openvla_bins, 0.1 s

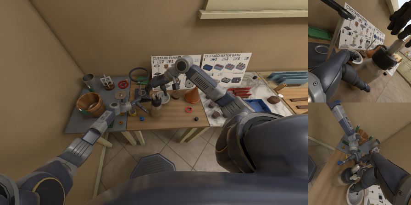R 16 -54 622, 0 55 84, -99 -11 7, 94, tips 15 -8 124, 21 101 125, 4 102 125, -12 102 122, -28 101 104. L -37 20 758, 91 37 17, -23 81 -53, 96, tips 15 12 123, 21 -106 124, 4 -106 125, -13 -107 122, -28 -104 102. Base. Head -13 57. Camera 768, 0 -55 -84

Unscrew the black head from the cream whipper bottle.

128 133 137 128 125 123 215 128 137 130 128 124 129 128 125 128 128 128 128 128 128 128 138 131 130 128 128 128 255 128 128 128 128 128 128 128 128 128 128 128 128 128 128 128 128 128 128 128 128
